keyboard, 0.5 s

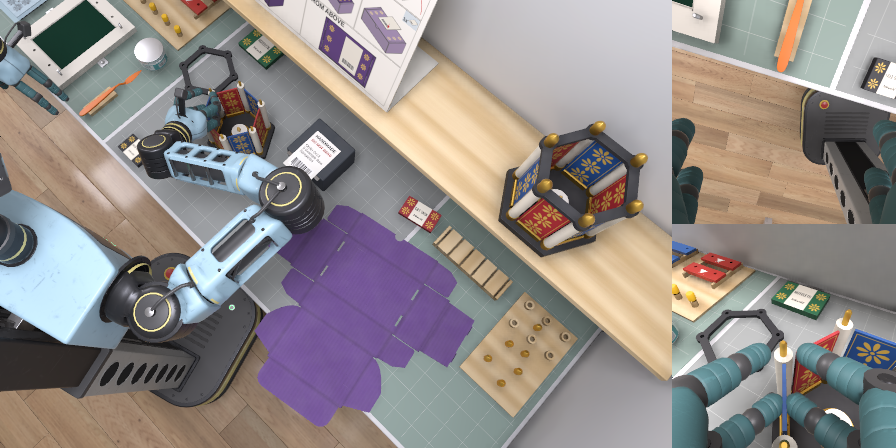R -291 1008 576, 21 52 83, 97 0 -25, 16, tips 19 -16 131, 19 16 131, -19 8 128, -19 -7 128. L -651 964 579, 0 100 0, 88 0 -47, 112, tips 19 66 131, 19 -66 131, -19 -66 131, -19 66 131. Base. Camera 1154, 0 96 28, 100 0 0

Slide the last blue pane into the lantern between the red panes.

R> f5 q3
